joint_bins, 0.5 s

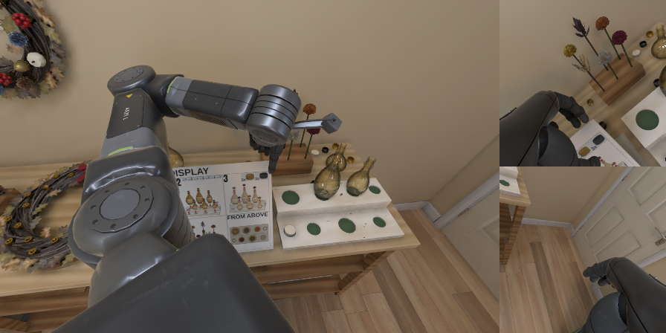R joints -54 65 67 127 83 -70 3, 301 -440 1084, 0 0 -100, 98 20 0, 96, tips 15 -12 123, 21 106 124, 4 106 125, -13 107 122, -28 104 102. L joints 90 76 -79 144 64 -113 112, 313 335 1114, 0 0 -100, -62 -79 0, 48, tips 15 -15 124, 24 -78 125, 7 -79 125, -10 -40 66, -21 -39 60. Torso joints 388. Base. Head 53 46. Camera 38 63 1482, 42 56 -72, 79 -61 0

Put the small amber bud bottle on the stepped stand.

128 128 128 128 128 128 128 255 128 128 128 128 128 128 128 128 128 128 128 128 128 128 128 118 180 130 120 126 126 141 127 128 128 128 128 128 128 128 128 128 128 128 128 128 128 128 128 128 128 128 128 128
